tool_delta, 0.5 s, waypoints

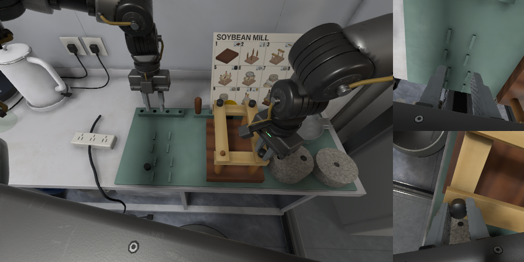R 184 441 237, 0 100 0, -48 0 88, 22. L -136 442 406, -1 98 -21, 100 0 -2, 35. Base. Head 12 55. Camera 1381, 0 82 57, 100 0 0

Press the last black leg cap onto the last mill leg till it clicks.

R500499483500500500513 L490497511496496491500
